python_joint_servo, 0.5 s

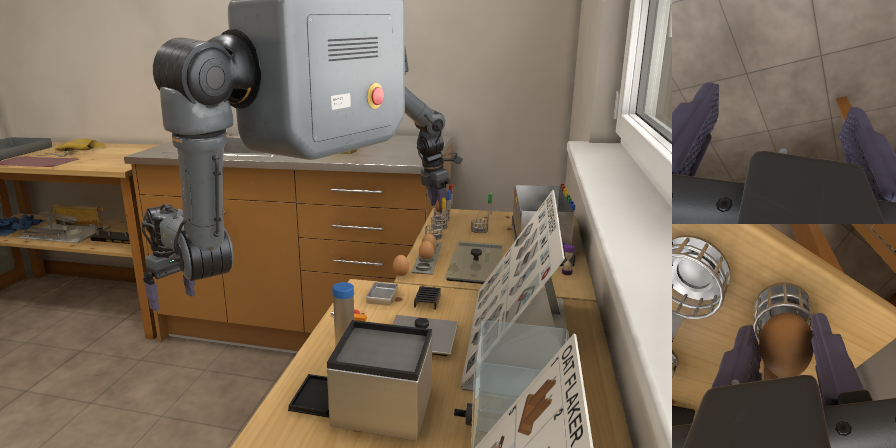R joints 80 44 134 59 43 11 90, 234 -788 60, -7 -17 -98, 92 -38 0, 41. L joints 6 -2 -19 83 3 -90 16, 449 111 -13, 0 0 -100, 0 -100 0, 94. Torso joints 478. Base. Camera -783 802 613, 65 -69 -31, -74 -68 -4
right.servo_j([1.390, 0.771, 2.342, 1.037, 0.756, 0.196, 1.578])
right.gripper.move(0.041)
left.servo_j([0.110, -0.037, -0.326, 1.453, 0.052, -1.569, 0.276])
left.gripper.move(0.094)
torso.move(0.478)
base.move(0.000, 0.000, 0.000)

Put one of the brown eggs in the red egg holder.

right.servo_j([1.332, 0.772, 2.362, 0.992, 0.764, 0.181, 1.615])
right.gripper.move(0.037)
left.servo_j([0.111, -0.038, -0.326, 1.451, 0.053, -1.568, 0.276])
